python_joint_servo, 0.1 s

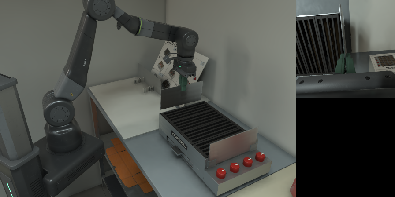R joints 34 35 71 0 76 -4, 462 -353 1073, -3 2 -100, 50 87 0, 3. Torso joints 485. Base. Camera -492 -814 1603, 72 49 -48, 55 -83 -2
arm.servo_j([0.596, 0.613, 1.242, -0.003, 1.325, -0.073])
arm.gripper.move(0.003)
torso.move(0.485)
base.move(0.000, 0.000, 0.000)

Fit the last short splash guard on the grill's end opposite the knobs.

arm.servo_j([0.601, 0.631, 1.253, -0.003, 1.298, -0.077])
arm.gripper.move(0.000)
